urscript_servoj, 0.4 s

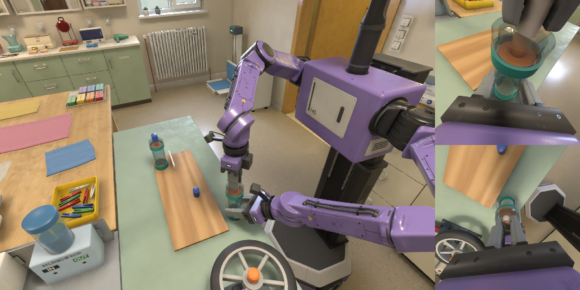R joints 117 -12 58 59 106 91 75, 518 105 157, 0 0 -100, -70 -71 0, 17. L joints 95 58 54 118 -17 13 93, 520 102 41, 57 -66 -48, -76 -65 -1, 50. Torso joints 721. Base. Camera 707 544 658, -24 -76 -60, -94 33 -4
servoj([2.0373, -0.2103, 1.0144, 1.0262, 1.8560, 1.5857, 1.3091]) # right
rq_move(208) # right
servoj([1.6541, 1.0202, 0.9347, 2.0533, -0.3015, 0.2238, 1.6195]) # left
rq_move(118) # left
set_torso([0.721])
set_base([0.000, 0.000, 0.0000])

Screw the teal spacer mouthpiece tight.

servoj([2.0693, -0.2323, 0.9518, 1.0278, 1.9498, 1.5422, 2.2881]) # right
rq_move(254) # right
servoj([1.6490, 1.0198, 0.9356, 2.0511, -0.3033, 0.2226, 1.6204]) # left
rq_move(141) # left
